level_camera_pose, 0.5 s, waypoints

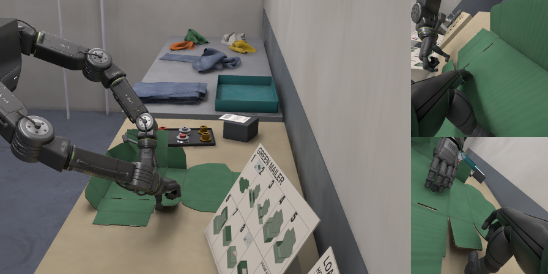R -102 758 1426, 15 96 22, 53 -27 80, 29, tips 14 11 90, 13 68 91, 6 36 62, -8 34 56, -17 33 50. L -196 791 1628, 1 100 -2, -8 2 100, 81, tips 13 32 88, 17 -110 90, 3 -113 89, -10 -111 87, -26 -104 71. Base. Camera 787, 1 36 93, 100 -2 0
R474689606515596522553473580029t500500500i500500500m500500500r500500500l500500500 L451698657501600498492502600081t500500500i500500500m500500500r500500500l500500500 B500500500

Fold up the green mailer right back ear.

R475693611508599512555486582029t500499500 L451702658500600500492500600081t499496504i500501501m499519510l500499500
